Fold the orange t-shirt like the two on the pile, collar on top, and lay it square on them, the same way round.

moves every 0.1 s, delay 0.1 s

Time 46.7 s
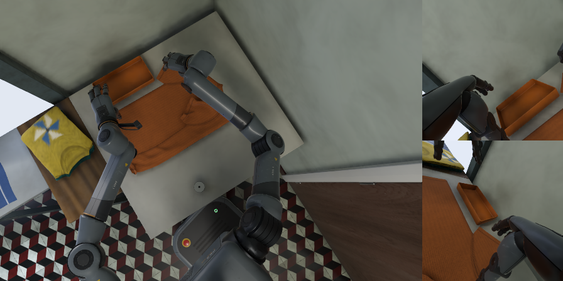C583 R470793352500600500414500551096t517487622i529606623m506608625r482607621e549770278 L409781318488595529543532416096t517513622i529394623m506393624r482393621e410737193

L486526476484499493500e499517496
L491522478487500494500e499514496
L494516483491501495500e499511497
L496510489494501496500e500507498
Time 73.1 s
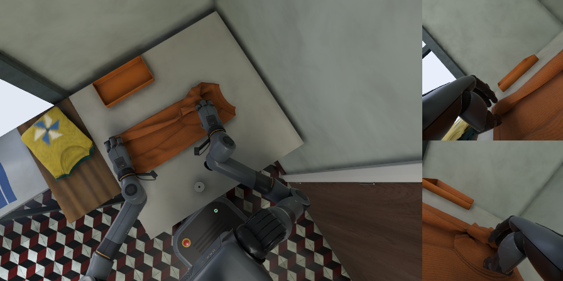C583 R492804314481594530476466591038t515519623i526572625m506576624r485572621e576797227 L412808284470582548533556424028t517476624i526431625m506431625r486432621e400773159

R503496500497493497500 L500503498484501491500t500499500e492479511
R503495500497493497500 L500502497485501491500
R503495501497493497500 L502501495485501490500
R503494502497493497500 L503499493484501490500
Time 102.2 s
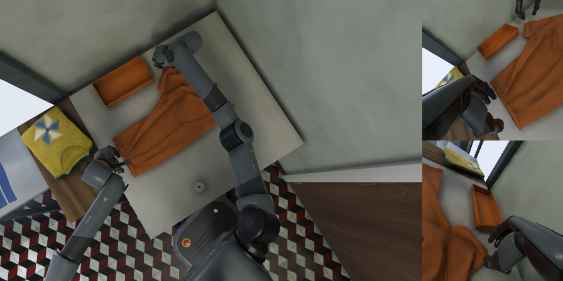C583 R457802364500600500401500514028t517525624i526569624m506569625r485569621e521757284 L415792265518595473545468417044t517483624i526423625m506423625r485423621e392725170

R498508500
R499509500
R499507500
R500504500
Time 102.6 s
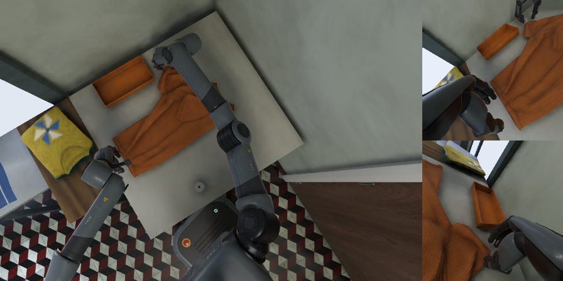C583 R456806364500600500401500515028t517525624i526569624m506569625r485569621e519757284 L415791265518595473545468417044t517483624i526423625m506423625r485423621e392725170

hold
hold
R500500499
R501503499
R503506500
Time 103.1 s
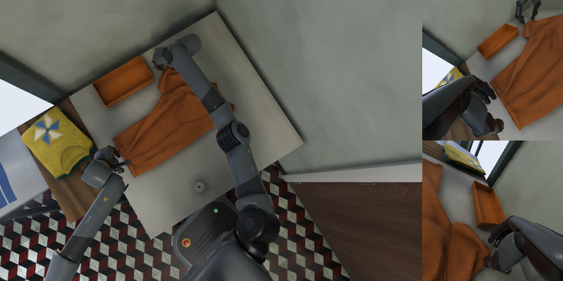C583 R456806364500600500401500515028t517525624i526569624m506569625r485569621e519757284 L415791265518595473545468417044t517483623i526423625m506423625r485423621e392725170

R503507499
R503506499
R502504500
R501503500
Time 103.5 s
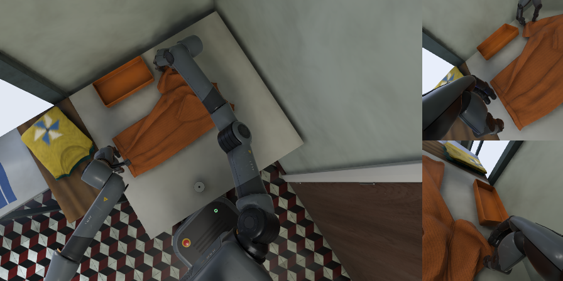C583 R457809363500600500401500515028t517525624i526569624m506569625r485569621e520759283 L415792265518595473545468417044t517483623i526423625m506423625r485423621e392725170

R500503499
R500503500
R500503500
R500503500
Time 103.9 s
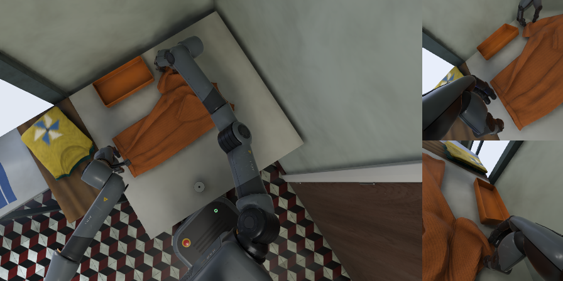C583 R458811363500600500401500515028t517525624i526569624m506569625r485569621e519759283 L415791265518595473545468417044t517483624i526423625m506423625r485423621e392725170

R500503500
R500504500i500500501
hold
hold
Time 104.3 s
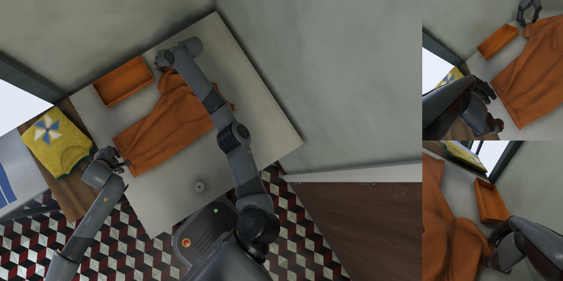C583 R458811363500600500401500515028t517524624i525568625m506569625r485569621e519758283 L415791265518595473545468417044t517483624i526423625m506423625r485423621e392725170

Rt499500499i500501500
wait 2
Ri500502500
Rt500501500
hold
Rt500500501i500501500r500499500
Rt501503500i500498500m500499500r501494500
Rt501508498i500496499m500497499
Rt501508498i500495499
Rt500504500i500498500m500498500r500498500
